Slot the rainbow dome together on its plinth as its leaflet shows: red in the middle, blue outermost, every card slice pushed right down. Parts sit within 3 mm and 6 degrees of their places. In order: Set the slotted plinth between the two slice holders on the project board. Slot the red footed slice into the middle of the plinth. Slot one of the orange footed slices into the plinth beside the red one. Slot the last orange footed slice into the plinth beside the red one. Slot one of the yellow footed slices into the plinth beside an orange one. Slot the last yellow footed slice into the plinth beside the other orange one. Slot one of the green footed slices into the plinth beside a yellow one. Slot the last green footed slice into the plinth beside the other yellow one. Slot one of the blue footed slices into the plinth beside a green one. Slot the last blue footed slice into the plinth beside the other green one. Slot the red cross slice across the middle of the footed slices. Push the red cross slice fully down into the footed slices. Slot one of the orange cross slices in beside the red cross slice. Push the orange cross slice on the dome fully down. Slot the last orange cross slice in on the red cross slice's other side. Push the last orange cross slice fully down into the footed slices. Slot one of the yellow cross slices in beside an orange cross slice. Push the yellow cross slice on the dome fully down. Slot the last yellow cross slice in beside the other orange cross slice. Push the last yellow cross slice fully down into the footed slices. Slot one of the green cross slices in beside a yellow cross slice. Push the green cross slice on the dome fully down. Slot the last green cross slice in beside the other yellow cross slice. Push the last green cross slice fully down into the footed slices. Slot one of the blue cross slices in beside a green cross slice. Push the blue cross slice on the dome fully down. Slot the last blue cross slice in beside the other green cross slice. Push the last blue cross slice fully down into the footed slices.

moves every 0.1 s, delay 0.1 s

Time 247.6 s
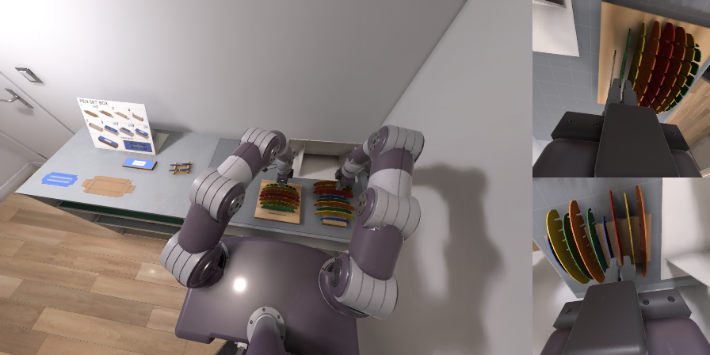C557 R588693360499600500515500599010e574578321 L518695366500600500484500401008e494586328

L470482492
L457493490
L449498489
L447499488
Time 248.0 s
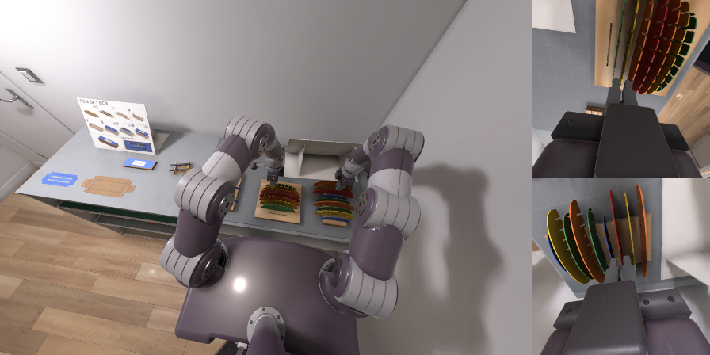C557 R588693360499600500515500599010e574579321 L504689363500600500484500401008e486576326

L446499487
L446499487
L446500488
L446501488
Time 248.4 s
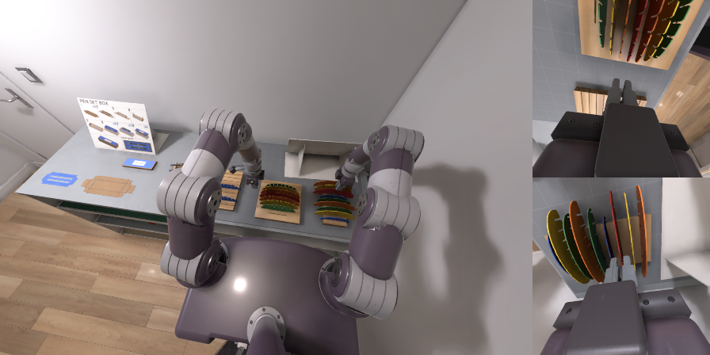C557 R588693360499600500515500599010e574579321 L482689358500600500484500401008e474570326

L446504488500499501500
L447507488
L448512487
L453515489
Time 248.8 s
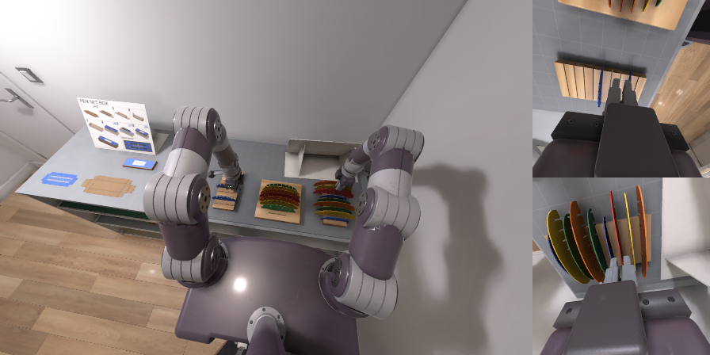C557 R588693360499600500515500599010e574579321 L460691354500600500485500401008e460569327

L463515491
L473512493
L484507496
L493504498
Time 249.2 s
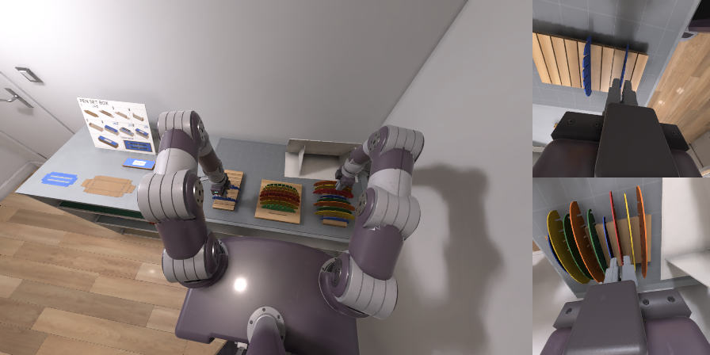C557 R588693360499600500515500599010e575579321 L446697351500600500485500401008e449573328

hold
L499500499
hold
hold
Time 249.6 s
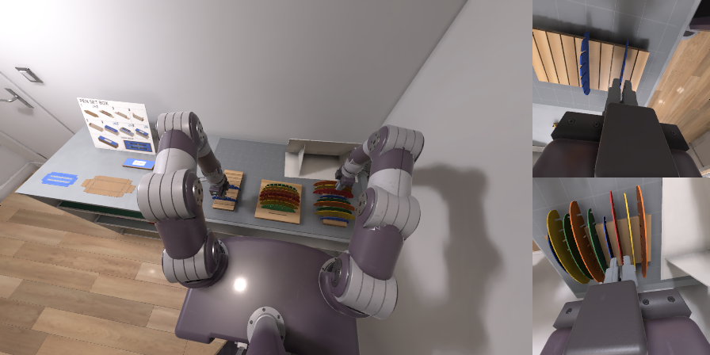C557 R588693360499600500515500599010e574579321 L445698351500600500485500401008e448574329

L499503499
L500508499
L500510499
L500510499
L499507499
